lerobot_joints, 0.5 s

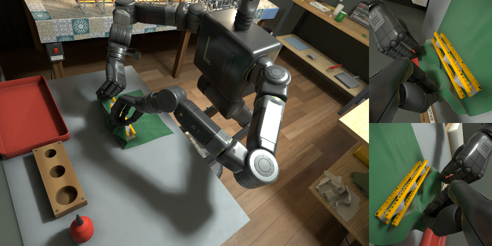R joints 78 48 -71 115 70 -51 -37, 517 -83 80, 58 2 -81, -4 100 0, 0, tips 15 38 123, 19 50 125, 3 47 126, -13 47 121, -27 49 110. L joints 78 41 -72 116 59 -55 -24, 516 46 80, 58 3 -81, -4 100 0, 0, tips 16 -39 123, 21 -51 126, 4 -48 126, -12 -47 122, -28 -49 110. Torso joints 204. Base. Camera 729 494 672, -52 -44 -73, -80 55 24
{"right_j1.pos": 77.5, "right_j2.pos": 47.6, "right_j3.pos": -70.7, "right_j4.pos": 115.2, "right_j5.pos": 69.6, "right_j6.pos": -50.7, "right_j7.pos": -37.2, "right_grip.pos": 0, "right_thumb_x.pos": 14.6, "right_thumb_y.pos": 37.9, "right_thumb_z.pos": 123.5, "right_index_x.pos": 19.3, "right_index_y.pos": 50.4, "right_index_z.pos": 125.5, "right_middle_x.pos": 2.9, "right_middle_y.pos": 47.0, "right_middle_z.pos": 125.6, "right_ring_x.pos": -12.9, "right_ring_y.pos": 46.9, "right_ring_z.pos": 121.2, "right_little_x.pos": -27.3, "right_little_y.pos": 49.4, "right_little_z.pos": 109.6, "left_j1.pos": 78.4, "left_j2.pos": 40.8, "left_j3.pos": -72.3, "left_j4.pos": 115.6, "left_j5.pos": 58.7, "left_j6.pos": -54.8, "left_j7.pos": -23.5, "left_grip.pos": 0, "left_thumb_x.pos": 16.2, "left_thumb_y.pos": -38.9, "left_thumb_z.pos": 123.2, "left_index_x.pos": 20.7, "left_index_y.pos": -51.5, "left_index_z.pos": 125.8, "left_middle_x.pos": 4.3, "left_middle_y.pos": -48.2, "left_middle_z.pos": 126.0, "left_ring_x.pos": -12.3, "left_ring_y.pos": -46.7, "left_ring_z.pos": 121.8, "left_little_x.pos": -27.9, "left_little_y.pos": -49.5, "left_little_z.pos": 109.6, "t1.pos": 203.9, "forward.pos": 0.0, "left.pos": 0.0, "turn_left.pos": 0.0}

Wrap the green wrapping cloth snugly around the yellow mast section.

{"right_j1.pos": 65.7, "right_j2.pos": 53.6, "right_j3.pos": -69.7, "right_j4.pos": 132.1, "right_j5.pos": 36.1, "right_j6.pos": -45.7, "right_j7.pos": -24.1, "right_grip.pos": 0, "right_thumb_x.pos": 16.8, "right_thumb_y.pos": 54.3, "right_thumb_z.pos": 117.4, "right_index_x.pos": 19.4, "right_index_y.pos": 37.8, "right_index_z.pos": 120.2, "right_middle_x.pos": 4.1, "right_middle_y.pos": 41.5, "right_middle_z.pos": 122.7, "right_ring_x.pos": -12.9, "right_ring_y.pos": 46.8, "right_ring_z.pos": 121.2, "right_little_x.pos": -28.0, "right_little_y.pos": 49.8, "right_little_z.pos": 109.5, "left_j1.pos": 69.3, "left_j2.pos": 44.6, "left_j3.pos": -74.8, "left_j4.pos": 131.8, "left_j5.pos": 25.8, "left_j6.pos": -55.5, "left_j7.pos": -12.0, "left_grip.pos": 1, "left_thumb_x.pos": 16.6, "left_thumb_y.pos": -53.4, "left_thumb_z.pos": 117.8, "left_index_x.pos": 19.7, "left_index_y.pos": -40.4, "left_index_z.pos": 121.5, "left_middle_x.pos": 4.8, "left_middle_y.pos": -41.4, "left_middle_z.pos": 122.2, "left_ring_x.pos": -12.3, "left_ring_y.pos": -46.6, "left_ring_z.pos": 121.8, "left_little_x.pos": -27.8, "left_little_y.pos": -49.9, "left_little_z.pos": 109.6, "t1.pos": 202.6, "forward.pos": 0.0, "left.pos": 0.0, "turn_left.pos": 0.0}
